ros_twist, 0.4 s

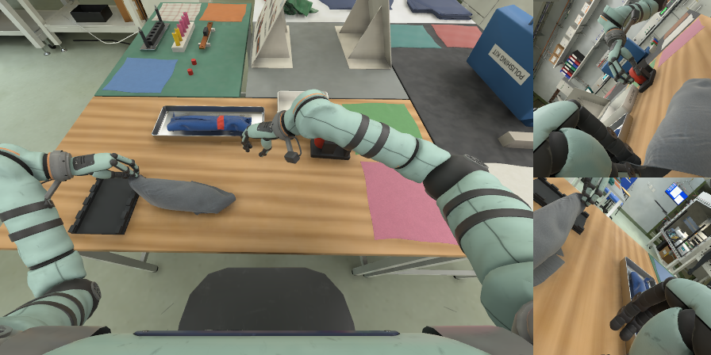R 473 32 924, 5 17 -98, 40 90 17, 25, tips 12 20 104, 18 58 106, 3 58 105. L 401 340 916, 18 -39 -90, -38 82 -43, 0, tips 9 -33 105, 16 -41 105, 4 -42 106. Base. Head 0 52. Camera 134 1 1349, 51 0 -86, 0 -100 0

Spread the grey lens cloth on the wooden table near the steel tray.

right_twist: {linear: {x: -0.023, y: 0.126, z: -0.028}, angular: {x: -0.10, y: 0.11, z: 0.18}}
right_gripper: {position: 0.025}
right_thumb: {thumb_x: 0.000, thumb_y: 0.000, thumb_z: 0.000}
right_index: {index_x: 0.000, index_y: 0.000, index_z: 0.000}
right_middle: {middle_x: 0.000, middle_y: 0.000, middle_z: 0.000}
left_twist: {linear: {x: 0.000, y: 0.001, z: 0.000}, angular: {x: 0.00, y: 0.00, z: 0.00}}
left_gripper: {position: 0.000}
left_thumb: {thumb_x: 0.000, thumb_y: 0.000, thumb_z: 0.000}
left_index: {index_x: 0.000, index_y: 0.000, index_z: 0.000}
left_middle: {middle_x: 0.000, middle_y: 0.000, middle_z: 0.000}
cmd_vel: {linear: {x: 0.000, y: 0.000}, angular: {z: 0.000}}
head: {pan: 0.00, tilt: 0.00}
